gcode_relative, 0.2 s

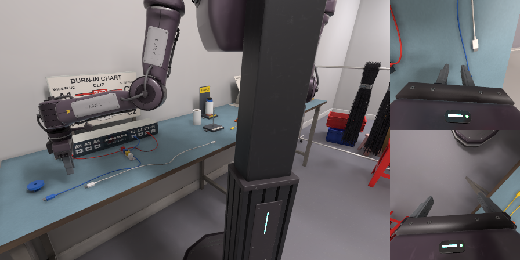R 348 -423 895, 0 0 -100, 42 91 0, 110. L 149 609 844, 0 0 -100, -96 -28 0, 29. Base. Camera -533 278 1230, 91 -18 -37, -20 -98 -1

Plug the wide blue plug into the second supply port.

T2 G91 G1 X-34.2 Y20.0 Z-1.0 A-0.1 B0.0 C7.9 S29.3
